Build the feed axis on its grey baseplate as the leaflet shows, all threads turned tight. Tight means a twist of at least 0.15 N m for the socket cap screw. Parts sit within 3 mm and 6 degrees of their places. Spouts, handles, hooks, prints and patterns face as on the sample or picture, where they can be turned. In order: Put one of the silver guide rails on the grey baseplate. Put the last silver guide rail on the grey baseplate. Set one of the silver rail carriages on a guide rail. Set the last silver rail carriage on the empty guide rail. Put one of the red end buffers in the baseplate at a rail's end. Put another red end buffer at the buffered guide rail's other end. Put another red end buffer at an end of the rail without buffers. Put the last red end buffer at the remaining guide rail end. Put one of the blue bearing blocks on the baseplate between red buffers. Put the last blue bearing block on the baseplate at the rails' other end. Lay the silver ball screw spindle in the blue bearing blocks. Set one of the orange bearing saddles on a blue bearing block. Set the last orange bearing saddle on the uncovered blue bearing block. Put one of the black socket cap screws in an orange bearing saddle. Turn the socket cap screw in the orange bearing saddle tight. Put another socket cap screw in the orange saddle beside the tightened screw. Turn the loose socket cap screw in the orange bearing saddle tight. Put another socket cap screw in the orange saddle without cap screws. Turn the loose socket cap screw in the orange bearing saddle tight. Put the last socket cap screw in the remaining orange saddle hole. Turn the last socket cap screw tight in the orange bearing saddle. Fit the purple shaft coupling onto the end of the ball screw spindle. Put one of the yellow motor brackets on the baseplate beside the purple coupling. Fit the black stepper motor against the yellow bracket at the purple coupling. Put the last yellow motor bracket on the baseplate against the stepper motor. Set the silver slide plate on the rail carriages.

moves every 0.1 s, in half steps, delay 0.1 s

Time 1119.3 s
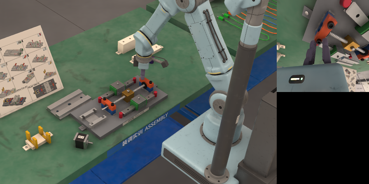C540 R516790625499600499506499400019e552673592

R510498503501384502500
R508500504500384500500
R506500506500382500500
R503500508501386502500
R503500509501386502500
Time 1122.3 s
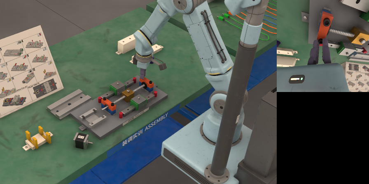C540 R516790626499600500456499410010e549673590

R494502502497616499500
R494504502497618499500
R497504503497614499500
R497504503498614501500
R499504503498614501500e461518467
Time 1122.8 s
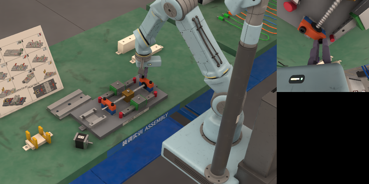C540 R515790628499600500400499500010e541675583

R499504503497614499500
R501504504497618499500
R501504502498616501500
R503504501500612500500
R503504501499598498500
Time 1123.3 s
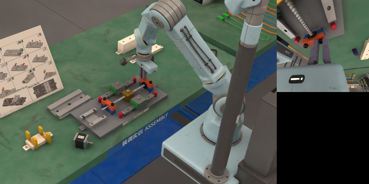C540 R516790629500600500465500594010e529682572

R500504500498576501510
R500504500500544500508
R500504500500510500500
R498504501500468500500
R496504501500434500500
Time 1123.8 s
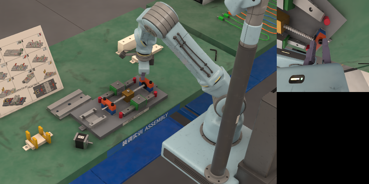C540 R516790629500600501497499600019e525685568

R494504500500408500500
R491504499500390500500
R492498496500382500500
R495498493500382500500
R497500492501382502500
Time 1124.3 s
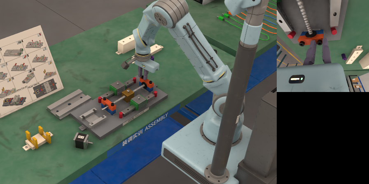C540 R514791629500600500417500555019e533679577

R499500492501386502500
R499498492503384501500
R501498491502384499500
R504500492500386500500
R506500494501384502500
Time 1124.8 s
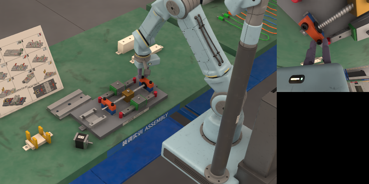C540 R514791626499600500413499450019e543675585

R507500495501384502500
R507500495502386499500
R508500497503386501500e524496521
R508498499501384502500
R510498503501384502500
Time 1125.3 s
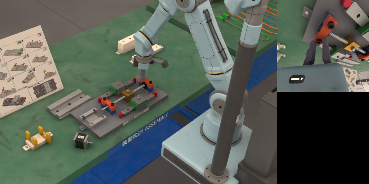C540 R516791625499600499507500400019e552673592

R508500504501386502500
R508500504502384499500
R506502506502386499500
R505500507501386502500
R503500509501386502500
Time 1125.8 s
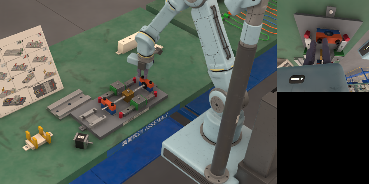C540 R518790627498600499596501471019e561673602

R501500508500382500500
R499502509500388500500
R496500508500402500500
R495500504500422500482
R496500499500456500500
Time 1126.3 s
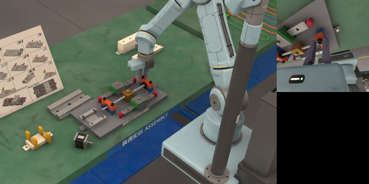C540 R517790628499600499577502563018e567676611

R497500499
hold
hold
hold
hold
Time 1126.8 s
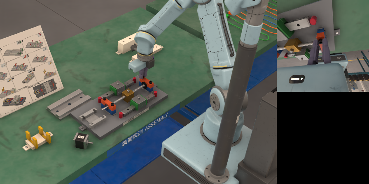C540 R517790628499600499573502568010e568676611

R501502497500532500500e488494485
R501502497500566500500
R501502496500592500500
R500502494500608500500
R500502494500614500500
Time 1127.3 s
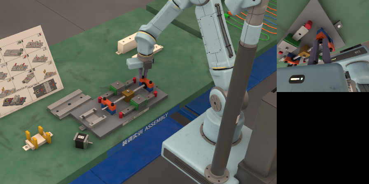C540 R517790628499600499600501509010e563674605

R498502494499616498500
R498502494499616498500
R496502495500614500500
R496502495500616500500e467498467
R494502496498618501500
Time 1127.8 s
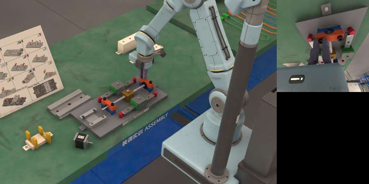C540 R517790626499600500561501421010e558673599

R494502496497616499500
R495502498497610499500
R495502498497588499500
R496502499499568498500
R496502499497566499500
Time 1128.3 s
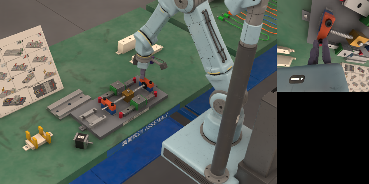C540 R516791626499600500469500405010e550673591

R496502499498576501500
R496502499500580500500
R496502501498582501500e472508476
R496502501498582501500
R496502501497582499500
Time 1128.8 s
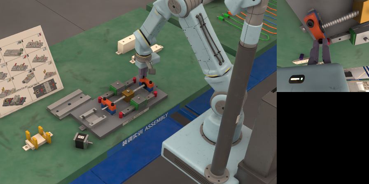C540 R515791627499600500409499458010e543675584

R496502501497582499500
R496504501498582501500
R498504501498580501500
R499504503498582501500
R499504503497580499500
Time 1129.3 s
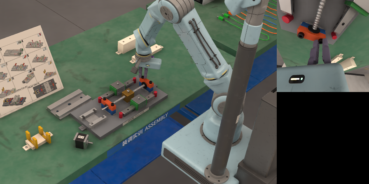C540 R515791628499600500404499527010e538676580

R499504503497580499500
R499504503500582500500
R500500500500500500500
hold
hold
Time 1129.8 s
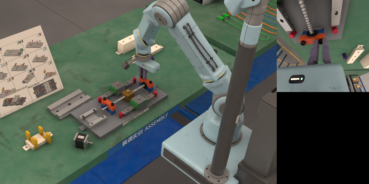C540 R515791628500600500421500562010e534678577

hold
hold
R501500502500502500500
R501502502500518500500
R501504504502540499500
R501504504502558499500
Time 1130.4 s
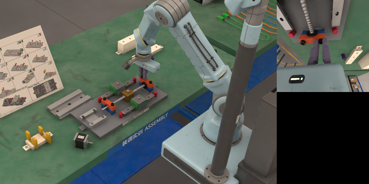C540 R515791629500600500427500568010e533679576

R501504504500570500500
R503504501500574500500
R503504501500576500500
R504504501500574500500
R503504501500574500500
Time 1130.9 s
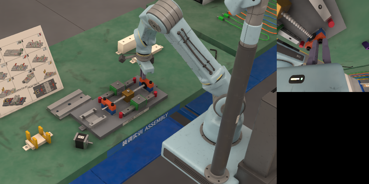C540 R516791629500600500476500597012e528683571

R503504501500564500500
R503504501500548500500e474522481
R503504501500528500500
hold
hold
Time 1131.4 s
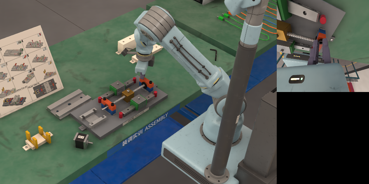C540 R517791629500600500526500597011e522687566

R500500500500500500500
hold
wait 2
R500500500500500500510
hold
hold
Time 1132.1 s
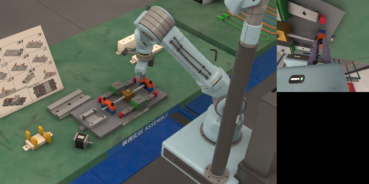C540 R517791629500600500526500597014e522687566

R500500500
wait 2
R501500502
R500496506500498500500
R503478514502496506500
R505460526503494514508
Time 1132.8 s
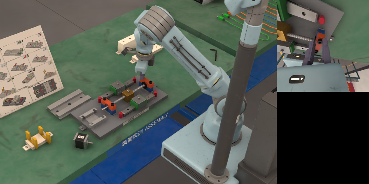C540 R517790630500600500525500597021e522687566

R510450552505486528500
R512446576507480540500
R517456585506480547500e574466584
R515476580505480545500e543496587
R512490578503478546500e521518590
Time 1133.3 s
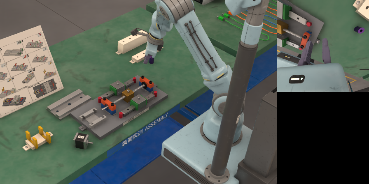C540 R520777649464593502508501600029e540677586

R514500578503478546500e509536599
R516520581501478546500e501562618
R517536585498476549500e502584633
R517544581496478548500e519594635
R517552574494480544500e546592632
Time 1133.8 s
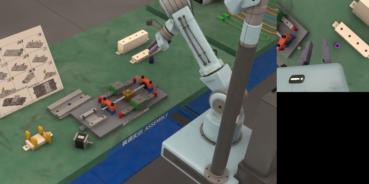C540 R524784672428568489487502599029e542695618

R517556568495480540500e564588622
R512544547497486527500
R505526521496494514500
R499512504
hold
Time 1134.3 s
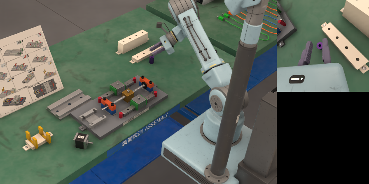C540 R527793682416550478476502597029e553710637

hold
hold
R500504500
R500508500
R501520497
R502532495
